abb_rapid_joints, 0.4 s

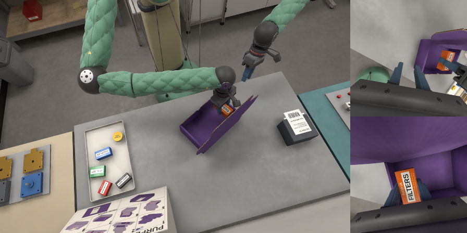R joints 59 43 -74 107 59 -84 50, 761 -163 977, 17 3 -98, 18 -98 0, 41. L joints 71 39 -90 114 65 -63 88, 703 12 1010, 20 -34 -92, 15 -92 37, 30. Torso joints 853. Base. Camera 1020 -512 1802, -39 16 -91, 53 84 -8
T_ROB_R: MoveAbsJ [59.2,43.1,-73.9,106.7,58.8,-84.2,50.1], vmax, fine, tool0;
T_ROB_R: g_MoveTo 41.0;
T_ROB_L: MoveAbsJ [71.5,39.0,-90.0,113.7,64.6,-62.8,88.2], vmax, fine, tool0;
T_ROB_L: g_MoveTo 30.4;
Set_torso [853.1];
Set_base [0.0,0.0,0.0];

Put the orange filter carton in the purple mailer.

T_ROB_R: MoveAbsJ [59.2,42.2,-73.8,106.2,58.6,-84.6,51.2], vmax, fine, tool0;
T_ROB_R: g_MoveTo 1.2;
T_ROB_L: MoveAbsJ [71.4,39.0,-90.0,113.7,64.6,-62.8,88.2], vmax, fine, tool0;
